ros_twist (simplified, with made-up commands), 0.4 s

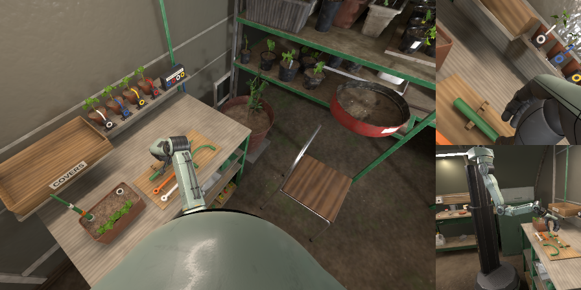R 604 259 103, 11 -2 -99, 54 84 4, 26, tips 19 33 148, 27 79 150, 5 79 150, -16 79 146. Base. Camera 103 1 929, 58 1 -81, 1 -100 0

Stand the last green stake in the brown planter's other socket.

twist: {linear: {x: 0.123, y: -0.050, z: -0.053}, angular: {x: 0.16, y: 0.39, z: -0.17}}
gripper: {position: 0.027}
thumb: {thumb_x: 0.000, thumb_y: 0.000, thumb_z: 0.000}
index: {index_x: 0.000, index_y: 0.000, index_z: 0.000}
middle: {middle_x: 0.000, middle_y: 0.000, middle_z: 0.000}
ring: {ring_x: 0.000, ring_y: 0.000, ring_z: 0.000}
cmd_vel: {linear: {x: 0.000, y: 0.000}, angular: {z: 0.000}}
